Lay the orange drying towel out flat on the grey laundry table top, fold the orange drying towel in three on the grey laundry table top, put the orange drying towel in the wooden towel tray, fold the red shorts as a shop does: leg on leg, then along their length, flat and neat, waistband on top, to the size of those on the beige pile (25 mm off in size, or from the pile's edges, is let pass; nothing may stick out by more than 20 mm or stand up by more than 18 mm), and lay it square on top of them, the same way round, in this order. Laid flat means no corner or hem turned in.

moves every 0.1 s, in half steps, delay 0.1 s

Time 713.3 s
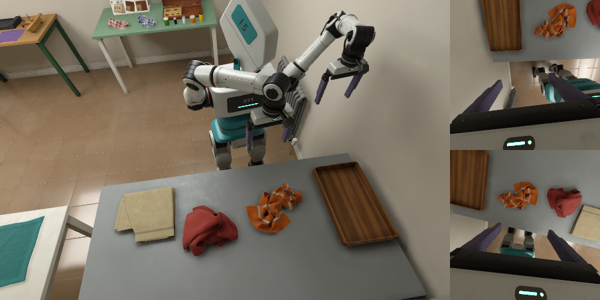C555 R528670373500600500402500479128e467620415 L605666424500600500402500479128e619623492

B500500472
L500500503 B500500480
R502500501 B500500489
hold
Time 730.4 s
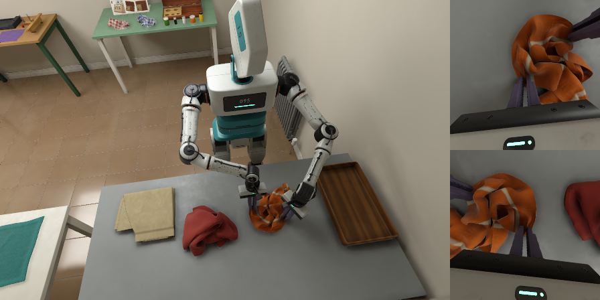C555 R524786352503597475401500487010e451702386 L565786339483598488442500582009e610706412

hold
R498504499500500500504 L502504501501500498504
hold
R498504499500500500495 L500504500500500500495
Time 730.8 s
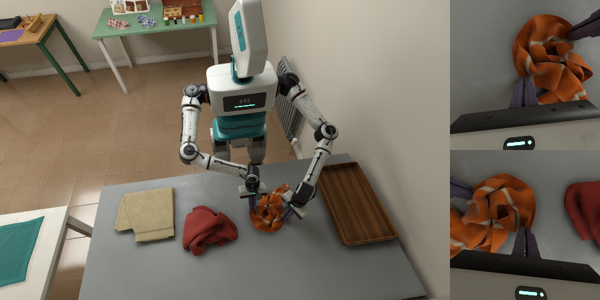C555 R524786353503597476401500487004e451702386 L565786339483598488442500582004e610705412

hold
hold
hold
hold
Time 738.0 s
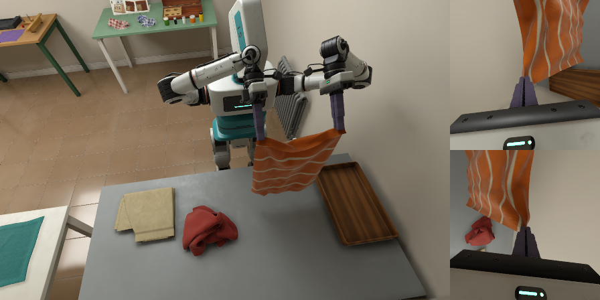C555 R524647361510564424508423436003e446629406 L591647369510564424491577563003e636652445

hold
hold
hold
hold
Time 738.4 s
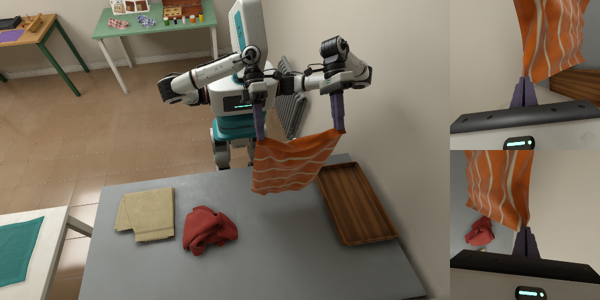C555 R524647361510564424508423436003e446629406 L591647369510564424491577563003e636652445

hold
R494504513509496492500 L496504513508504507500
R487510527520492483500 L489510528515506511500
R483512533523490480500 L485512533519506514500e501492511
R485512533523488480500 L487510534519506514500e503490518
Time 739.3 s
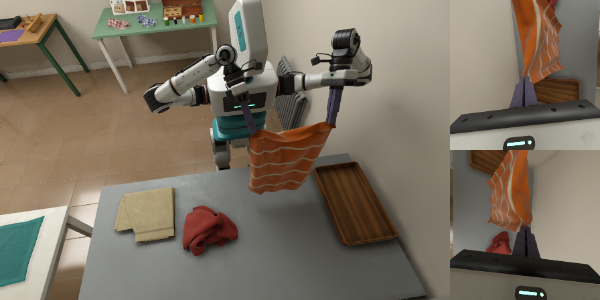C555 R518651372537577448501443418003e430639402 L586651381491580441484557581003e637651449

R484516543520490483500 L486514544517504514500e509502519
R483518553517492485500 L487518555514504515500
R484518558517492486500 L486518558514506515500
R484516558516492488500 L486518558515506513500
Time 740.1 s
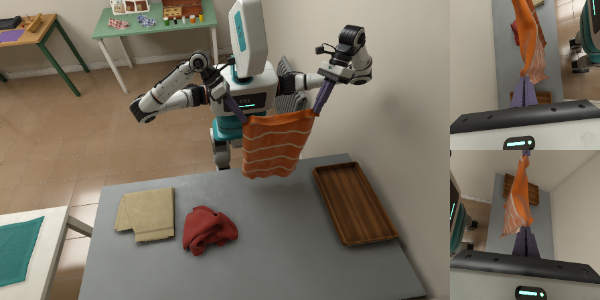C555 R511659396559576474502466406003e412652403 L580659405469587461481535592003e643657458

R484520558517492486500 L486518558514506515500
R485518554516492488500 L487518555515506513500
R489514543513494492500 L491514543512504510500
R492510531511496493500 L492510531508504507500
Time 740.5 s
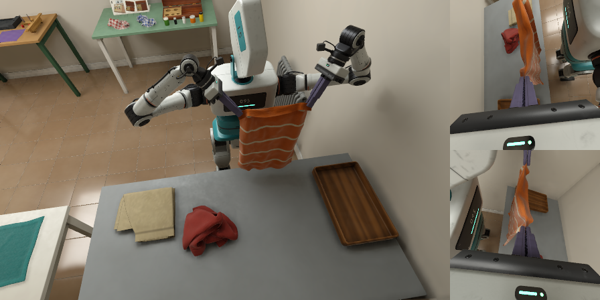C555 R508662406566573484504475403003e406657405 L578662416460586469481525595003e645661462

R494508527510496495500 L494508525508504507500
R494508525508496494500 L494506525508502507500
R494506525508496494500 L494506525506502506500
R495506523508496494500 L495506523506502506500
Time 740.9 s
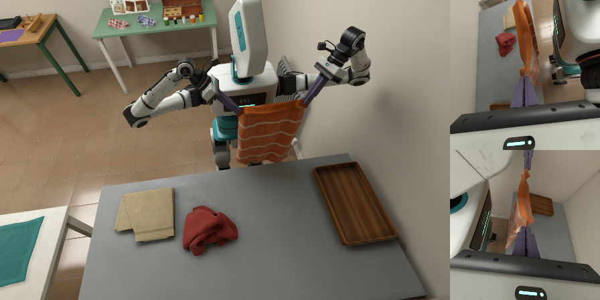C555 R507664412570571490505481402003e402661407 L576664421455586475482519597003e646664465

R498504514 L497504516505502506500
Le503502511
hold
hold
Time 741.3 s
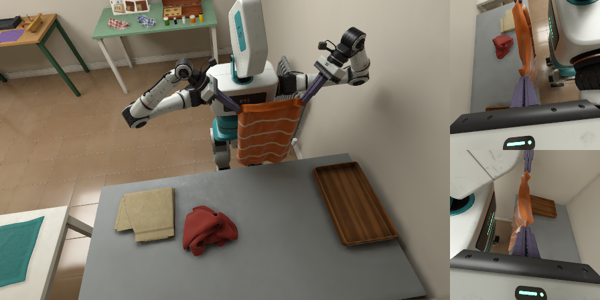C555 R507665415572570494506484401003e400663408 L576665424453585477483516597003e647665467

hold
hold
hold
hold
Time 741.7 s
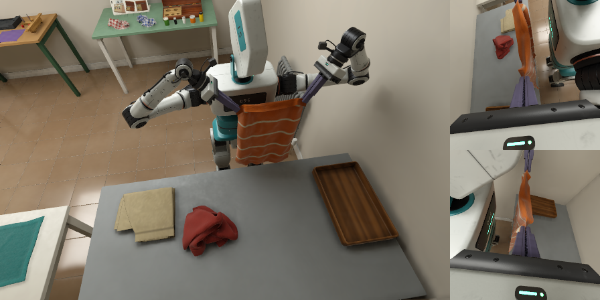C555 R507665415571570494506484401003e400663408 L576665424453585477482516597003e647665468

hold
hold
hold
hold
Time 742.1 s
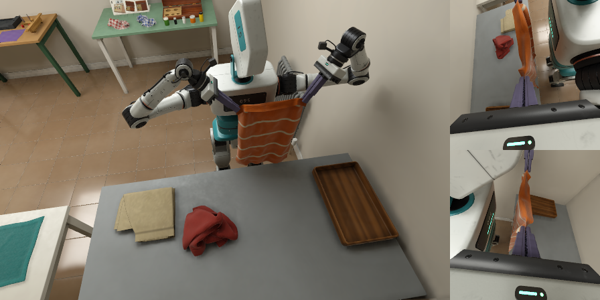C555 R507665415571570493506484401003e400663408 L576665424453585477482516597003e647665467

hold
hold
hold
hold
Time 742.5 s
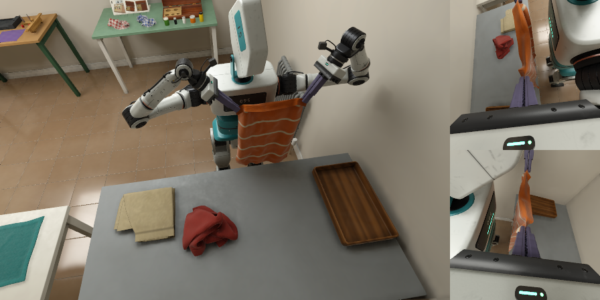C555 R507665415571570493506484401003e400663408 L576665424453585477482516597003e647665467

hold
hold
hold
hold
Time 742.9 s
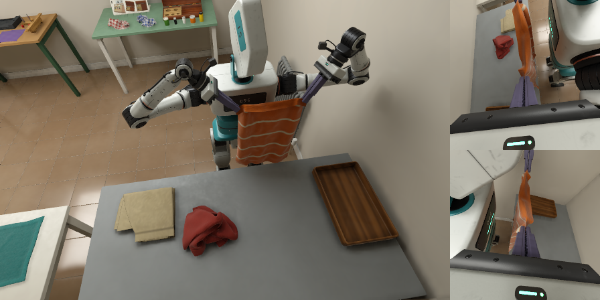C555 R507665415571570493506484401003e400663408 L576665424453585477483516597003e647665467

hold
R500514492499500502500 L503516490499500497500
R503530482497502503500e497506503 L506530481497500495500
R505536477496502505500 L507536477495498494500
R503534476494502506500 L505534477495498494500
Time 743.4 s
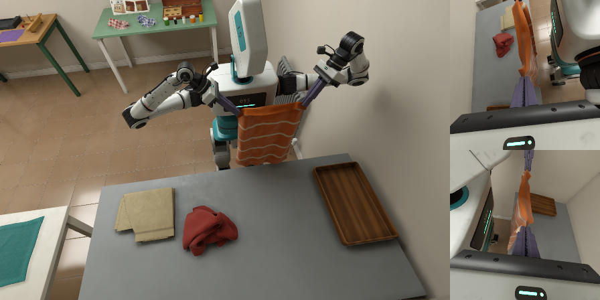C555 R507669412570571492506483402003e399664408 L577669421455586476483518597003e647666468

R503534470493504508500 L505534470495498494500
R504536461493504508500 L506536462494498492500
R505536458493504508500 L507536458495498490500
R505538458493504510500 L505536458495496490500
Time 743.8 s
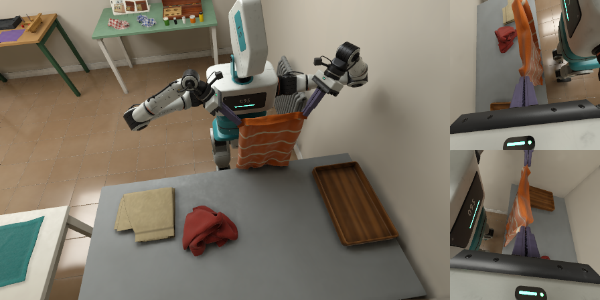C555 R508677405566574487505479402003e400666407 L578677414460587472482523596003e648669468

R507538458493504510500 L505536458495496490500
R507536458491504508500 L507536458495498490500
R505536458491504508500 L507536458495498490500
R503536457493504510500 L505538458493496489500
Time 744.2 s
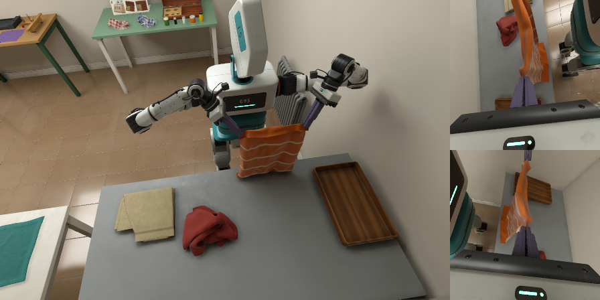C555 R509685396560578481504473404003e403668404 L579685405467589468482527595003e648669465

R504540453493504510500e509504490 L506540454492496491500e498500493
R507544450493504508500 L507544450494498492500
R508546448493502508500 L508546448497498491500
R506548447493502508500 L507548445497498491500
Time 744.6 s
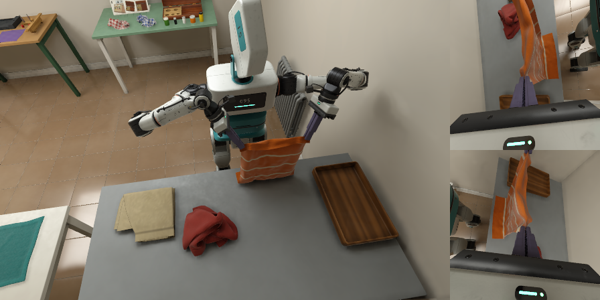C555 R511694385554581476504469405003e405670401 L580694395474590464483532593003e647670463

R506546447493504508500 L507546445495498490500
R508546448493504508500 L508546448495496490500
R508546448493504508500 L507546450495496490500
R506546447493504508500 L505546449494498492500
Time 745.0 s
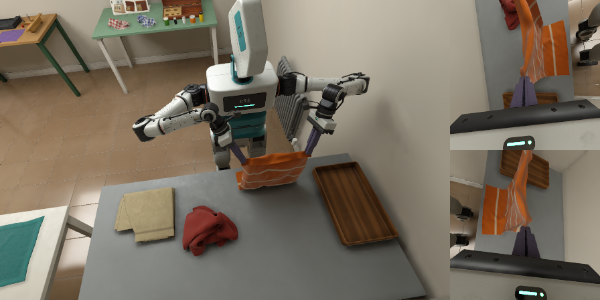C555 R512705374547583471504465406003e409673398 L582705383482590461483536592003e646671457

R506546447493504508500 L506546447494498492500
R506546447493504508500 L508546448495498490500e491500474
R506546447493502508500 L508546448495498490500
R506544454493502508500e518508489 L507542452494498492500
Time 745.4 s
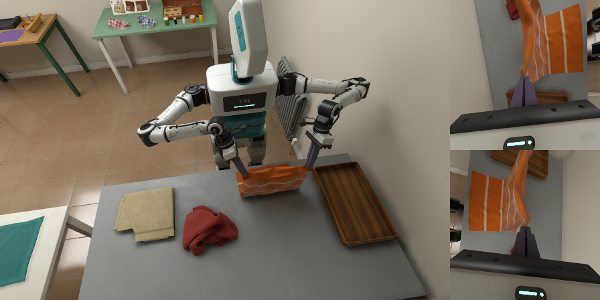C555 R514715362541585466504461408003e413677394 L583715371489590458485540590003e644672451

R503526471 L503526470497498495500
R501506490
L500498500
hold
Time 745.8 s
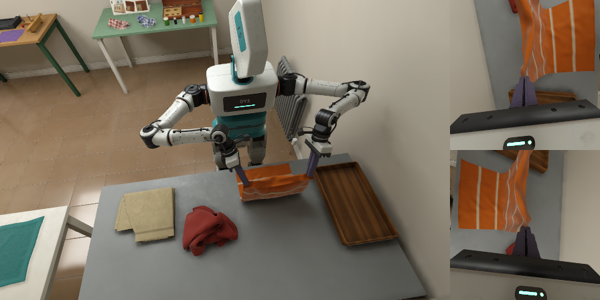C555 R514720357538585464505459409003e416678393 L584720366492590457485542590003e643673446

hold
B507500500
R499500502 B517500500
B523500500
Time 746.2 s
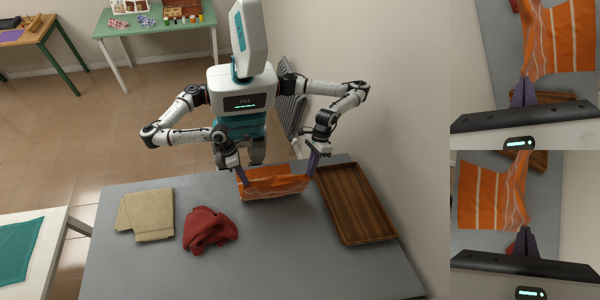C555 R515719354538585463504459409003e416678390 L584719363492590456485542589003e643673443

B518500500
hold
L500496506498500499500
hold
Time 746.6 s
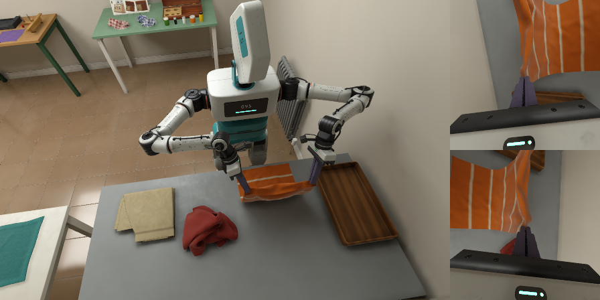C555 R515720349538585464505459409003e417678385 L585720358492590457485542590003e644673438

hold
hold
hold
hold
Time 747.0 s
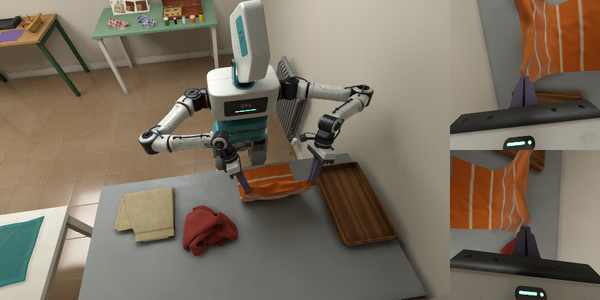C555 R515720349538585464505459409003e417678385 L585720358492590457485542590003e644673439

hold
hold
R500498500e502506501 L500498500e500506500
Re503510499 Le498514499
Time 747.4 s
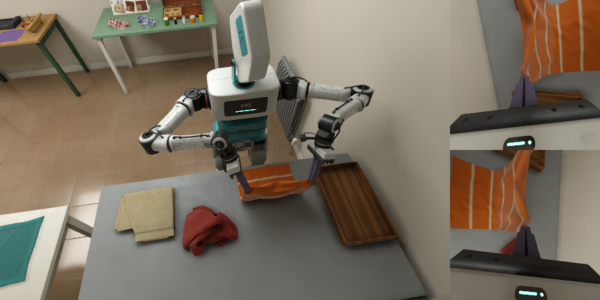C555 R515720349538585464505459409003e417678385 L585720358492590457485542590003e644673439

Re504512499 Le497518497
Re504514499 Le497518497
Re504516499 Le495520496
Re506518500 Le495522494
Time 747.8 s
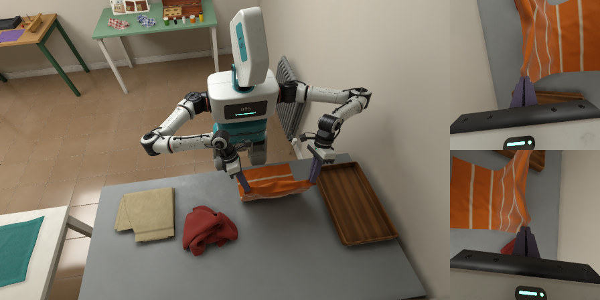C555 R515720349538585464505459409003e418681385 L585720358492590457485542590003e643677438

Re506518500 Le495524494
Re506518500 Le495524494
Re506518500 Le495522496
Re506520500 Le493522496
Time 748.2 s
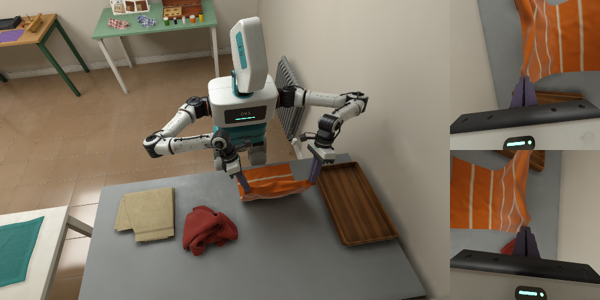C555 R515720349538585464505459409003e419686385 L585720358492590457485542590003e642683437

Re508522500 Le494524494
Re508520500 Le494524494
Re508518500 Le494522494
Re508518500 Le493522496
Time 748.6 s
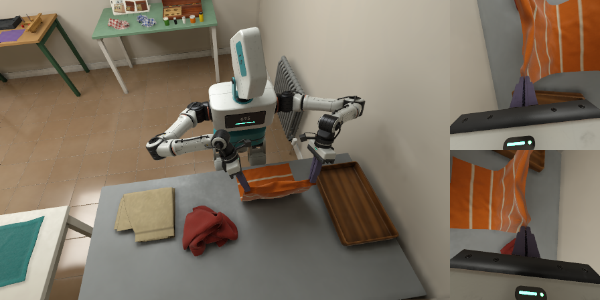C555 R515720349538585464505459409003e421691385 L585720358492590457485542590003e640688436

R500500500e508516502 Le493520496
R500502500e506512502 L500502500e495514496
Re504508501 Le497508497
hold
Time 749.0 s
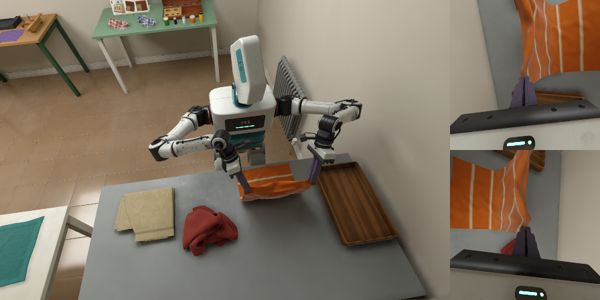C555 R515720349538585464505459409003e422693386 L585720358492590457485542590003e639691435

hold
hold
hold
R501526475499500502500 L507528477501500498500
R505550449500502506500 L512552454501498496500
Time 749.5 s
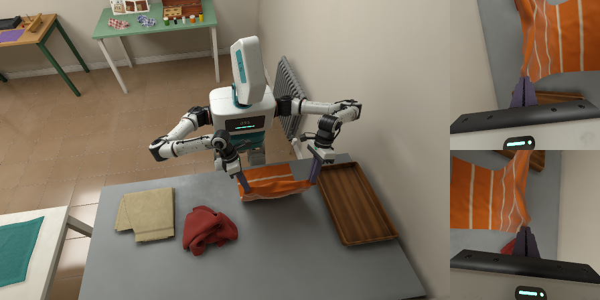C555 R515720349538585464505459409003e422694385 L585720358492590456485542589003e639692434

R509562438500502506500 L514562442502498494500
R508560442500502506500 L515560444500498494500
R507558444498502506500 L514560448500500494500
R506558441498502508500 L515560446500500494500
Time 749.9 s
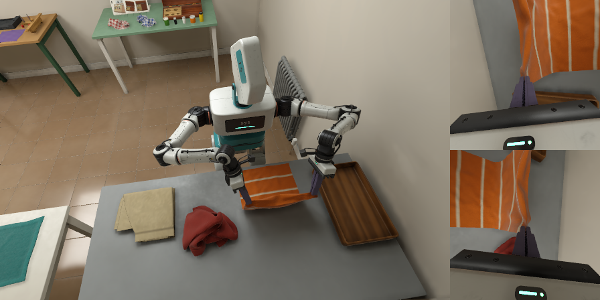C555 R517732338534587464506460408003e426699382 L588732347496591458486541590003e637695429

R508560442498500508500 L515560444502498494500
R507558444498500506500 L514560448501498496500
R505558449 L511558453e486516477
R505556458502500501500 L507558458501500498500e486514479
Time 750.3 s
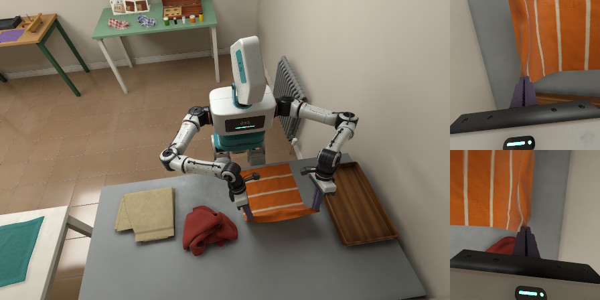C555 R518745325529588464507460409003e433704379 L591745335500592460487540591003e634700423

R504556461 L504554459
R506556462 L504556461500500500500
R506556462500500500500e523520493 L506556462502500501500
R506556460502500501500e525518495 L506556462
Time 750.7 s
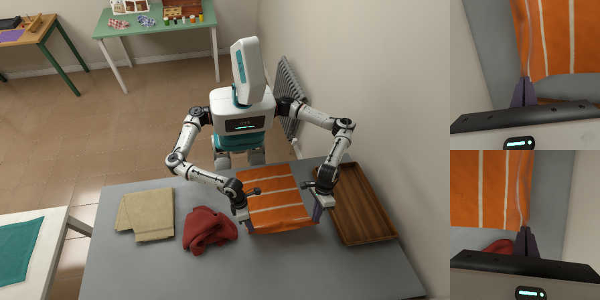C555 R520759315529589465508461408003e438711378 L593759325500592461487539591003e629705416

R504556459 L504556459
R504554461500500500500 L504554461500500500500
R504546468500500500500 L504546468502500501500
R504538474502500501500 L504538474
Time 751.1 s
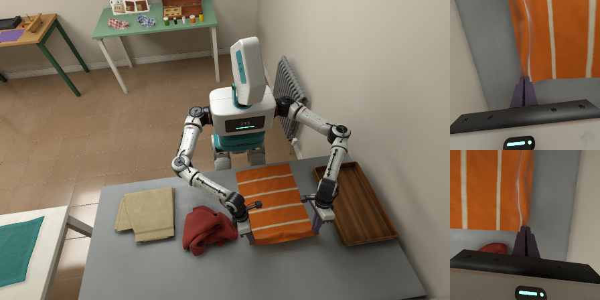C555 R521770307528590466508463407003e443715377 L594770318500593462487538592003e625709412

R503534476 L503534476
R503532476 L503532476500500500500
R503534478500500500500 L503532476e478512483
R503532478 L503530478500500500500e478510483
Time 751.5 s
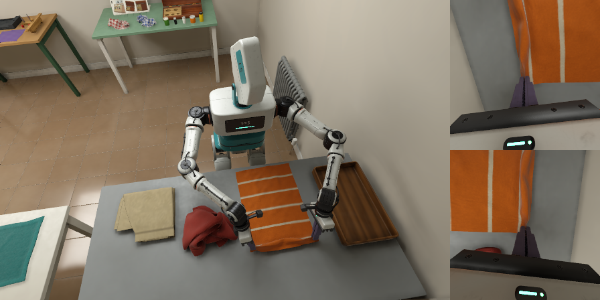C555 R521778302528590468508464407003e449719376 L595778312500593463487536592003e620714408

R501524484 L503526484e483508486
R501518490 L501518490500500500500
R500512494 L500512494
R502510494500500500510 L499512496500500500510
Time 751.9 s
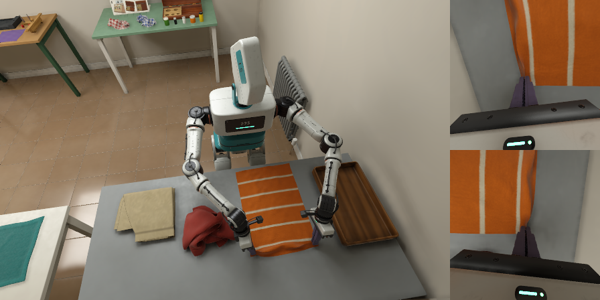C555 R522784298528590468508464407003e453722376 L595784308499593464487536592003e616716405

R502506492502500501508 L502506492500500500507
R501500490502500501517 L503498490500500500517
R501496490 L501496490
R502494488498500499517 L500496487500500500520
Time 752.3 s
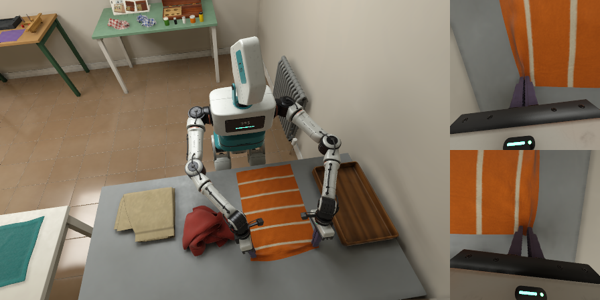C555 R522785296528591469508465407013e457722376 L595785306499593464487536592013e614716403

R502494488 L502496488
R502494488500500500529 L501496490500500500531
R503494490 L501496490
R501496490 L501496490
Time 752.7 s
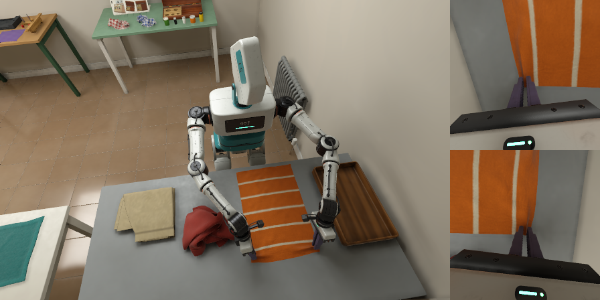C555 R523783293528591468508465407018e461721377 L595784304499593464487536592009e611716401

R500498494
L501498498
hold
hold
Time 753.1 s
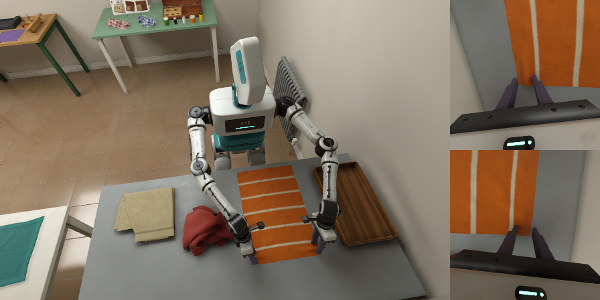C555 R523783293528591468508465407040e462721377 L596784303499593464487536592040e610716401

hold
hold
R500490500 L500488500
R500478500 L499478502
R499470502 L499472502
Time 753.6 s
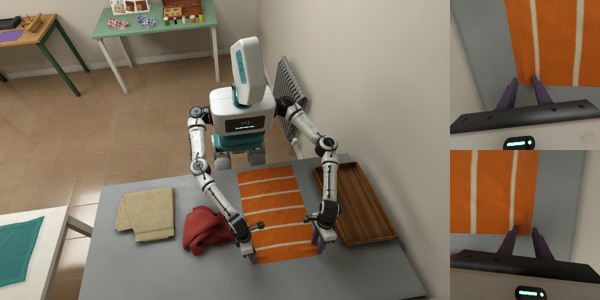C555 R523781292528590468508465407040e462720377 L596782303499593464487536592040e611715401

R499472504500502500500 L499472502500498500500
R499478502506512495500 L499478502503488509500
R502486501512522489500 L499486502505480518500
R504490501512526487500 L499488502505476523500
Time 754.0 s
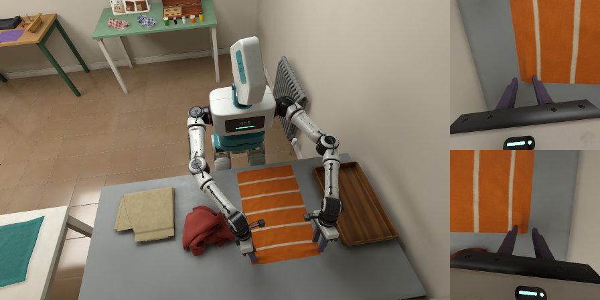C555 R522776293528591468504466406040e461718376 L596777303498593464482535592040e611713401

R501488503512526487500 L499488502505474525500
R499486502513526485500 L499488502505474525500
R500488500515526486500 L501488503507474523500
R500488500514526488500 L499486502507474523500
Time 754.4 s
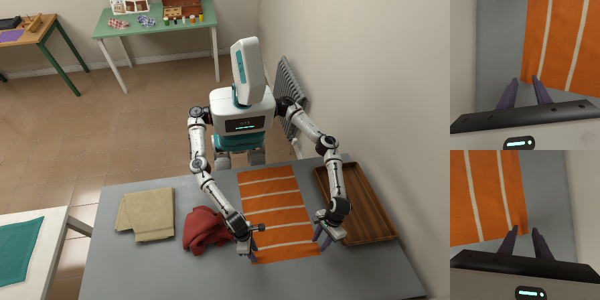C555 R523774293532590471482476405040e462717377 L596774304488594467459526588040e611714401

R503486503512526487500 L499486502505474523500
R501488503512526487500 L501488503505474523500
R500488500514526488500 L501488503505474523500
R502488501514526488500 L499488502505474525500
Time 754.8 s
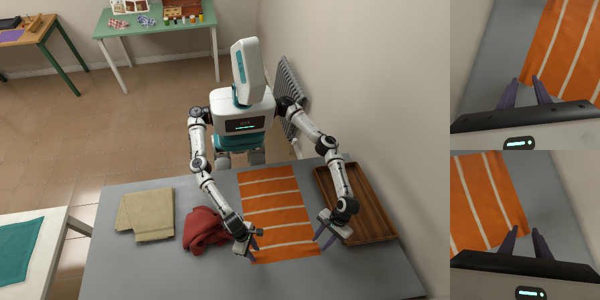C555 R523771293536590474459491409040e464716377 L595771304476592468437511577040e611714401

R501488503512524489500 L499486502505476523500
R500494500506514494500 L500492500502486513500
R500498500
R502500501501500498500 L500500500500500500500
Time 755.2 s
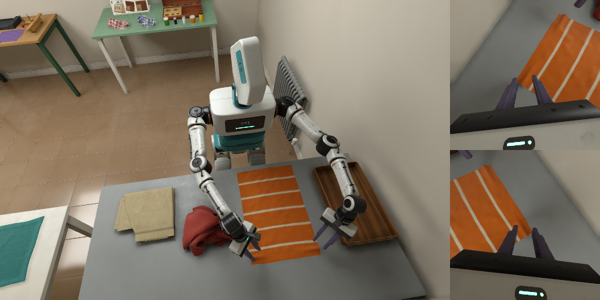C555 R523769294538589476446500416040e463715377 L595769305469589466426500568040e612714402

L500500500
R500500500500500500500
R500504500 L500504500500500500497
R501518498 L499520496500500500497
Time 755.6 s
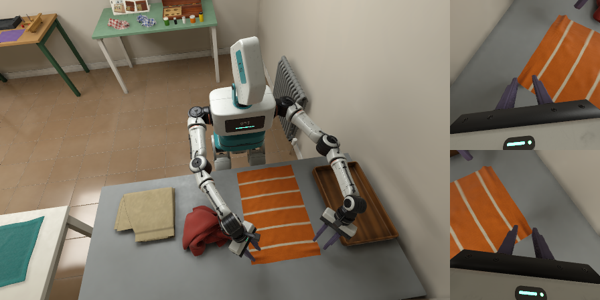C555 R523769294538589476446500416040e463716377 L595769304469589466426500567040e612715402

R502536494500500500496 L499536491
R504544493 L498544487
R504546495500500500495 L498544487500500500497
R502544494 L500544487
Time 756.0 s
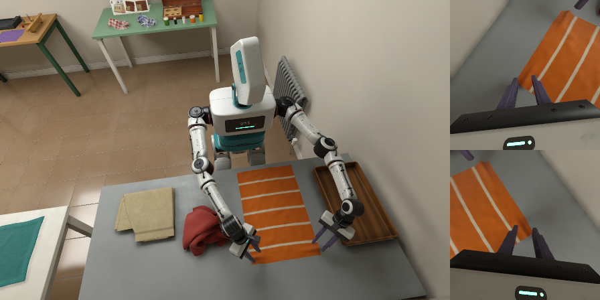C555 R524775293538589476446500416040e466718377 L595775303469589467426500568037e609717400

R502540492 L500542487
R504530495 L498530493
R503520499 L499518497
R500514500 L503512499
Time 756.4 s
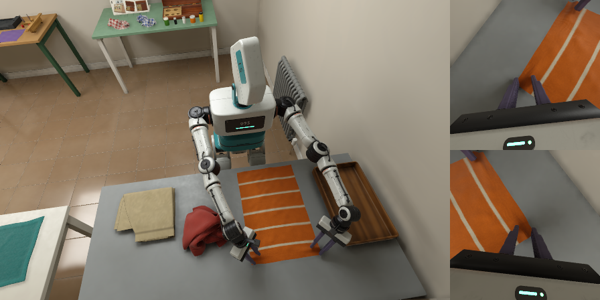C555 R524784292539589476446501416035e473720379 L595784301469589467426499568034e601720397

R500512500 L500512500
R498508499 L500508500
R498506499499500502490 L500506500500500500492
R499506502500500500490 L497506501
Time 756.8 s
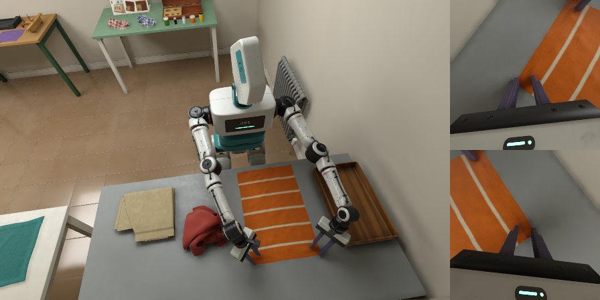C555 R524786292539589475446500416035e474721379 L595786301469589466426500567034e600721397

R501506504502500501490 L497506503500500500490
R503506505502500501500 L496506505501500498495
R504506508502500501490 L496506505502500501490
R500506506500500500490 L496506505502500501500
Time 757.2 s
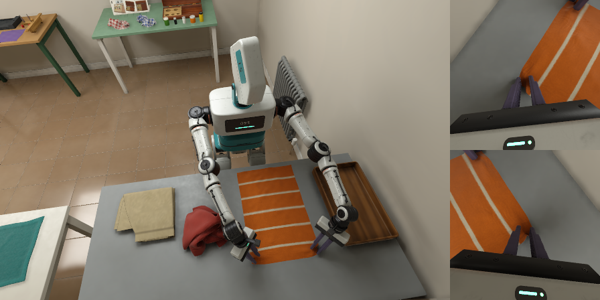C555 R525786292539589475446500416025e472722378 L594786301470589466426501567021e604722398

R500506506500500500490e478500495 L496506505502500501496e513496504
R502506507502500501500e492496498 L496506505
R505506506502500501490 L497506503500500500497
R503506505502500501493 L496506505
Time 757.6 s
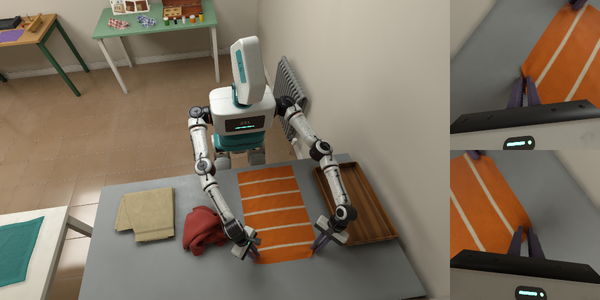C555 R525786293538589475446499416015e467722378 L593786302469589466426500567010e606721399

R502506507502500501493 L496506505502500501495
R502506507 L496506505
R501506504500500500495 L496506505
R501506504
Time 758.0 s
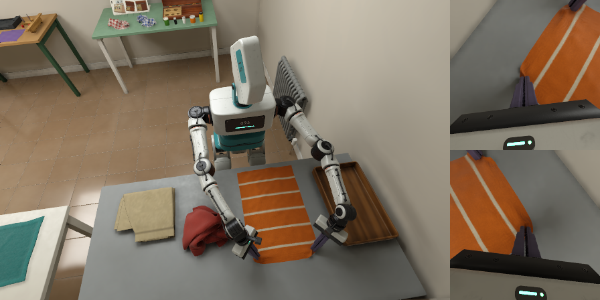C555 R526786294538589475446500416002e465723377 L592786303469589466426500567002e608722400

R501506504502500501500
R499506502
hold
hold
